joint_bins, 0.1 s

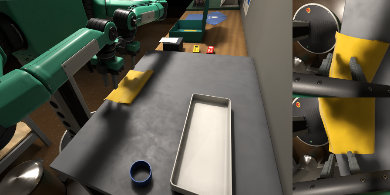R joints 82 36 -83 126 -86 96 0, 407 -100 70, -12 0 -99, 99 0 -12, 30. L joints 80 31 -82 125 92 -97 5, 390 72 59, -14 1 -99, 99 1 -14, 41. Torso joints 573. Camera 767 -495 417, -36 67 -65, 92 39 -10

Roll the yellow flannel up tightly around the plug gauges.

130 132 128 120 125 129 117 69 129 124 128 120 124 129 124 114 128
